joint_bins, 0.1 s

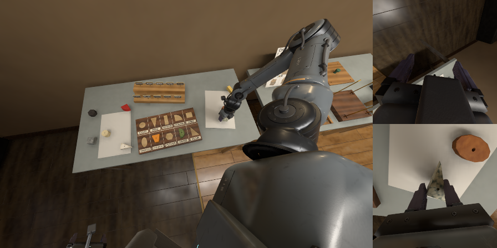R joints 50 95 -117 114 -25 -19 -53, 141 -496 53, 0 0 -100, -52 -86 0, 40. L joints -14 -6 20 131 -3 -84 88, 408 373 214, 49 17 -85, 83 22 52, 94. Torso joints 558. Base. Head -60 69. Camera 188 -49 865, 18 -32 -93, -87 -50 0

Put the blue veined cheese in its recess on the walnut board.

131 119 134 129 117 123 132 99 128 128 128 128 128 128 128 255 128 128 128 128 128 128
